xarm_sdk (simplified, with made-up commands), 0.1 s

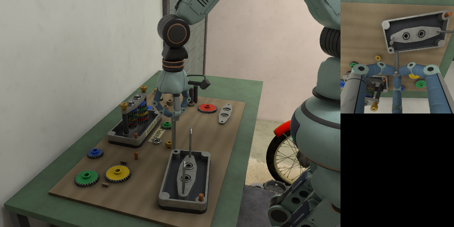R 432 252 944, 1 -1 -100, 46 89 0, 9, tips 0 -14 132, 9 6 132, -11 6 132. Base. Camera 167 985 1353, 31 -84 -45, -94 -35 -1
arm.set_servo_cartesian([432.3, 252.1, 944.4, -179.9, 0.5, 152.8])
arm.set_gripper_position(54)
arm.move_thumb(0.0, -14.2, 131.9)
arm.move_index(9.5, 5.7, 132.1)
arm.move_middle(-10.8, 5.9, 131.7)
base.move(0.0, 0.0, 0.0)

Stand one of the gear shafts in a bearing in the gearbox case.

arm.set_servo_cartesian([407.7, 301.1, 941.4, -179.9, 0.5, 153.3])
arm.set_gripper_position(0)
arm.move_thumb(0.0, -5.3, 125.9)
arm.move_index(-2.3, -2.2, 122.1)
arm.move_middle(0.3, -1.0, 122.8)
base.move(0.1, -0.1, 0.0)
